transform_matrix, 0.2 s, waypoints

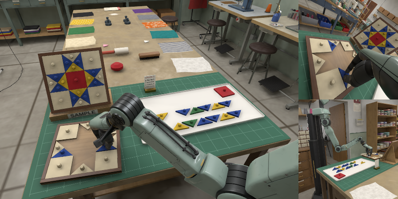R 652 144 35, 0 0 -100, 100 2 0, 0, tips 19 43 149, 21 70 150, 8 54 77, -14 51 68. Base. Camera 245 339 583, 53 -57 -63, -73 -69 0
matrix: -0.020 1.000 -0.002 0.652 1.000 0.020 0.000 0.144 0.000 -0.002 -1.000 0.035; gripper: 0.000; thumb: 0.019 0.043 0.149; index: 0.021 0.070 0.150; middle: 0.008 0.054 0.077; ring: -0.014 0.051 0.068
base: 0.000 0.000 0.000

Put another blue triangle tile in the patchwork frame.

matrix: -0.029 1.000 -0.002 0.652 1.000 0.029 0.000 0.144 0.000 -0.002 -1.000 0.033; thumb: 0.021 0.052 0.146; index: 0.023 0.061 0.148; middle: 0.008 0.054 0.076
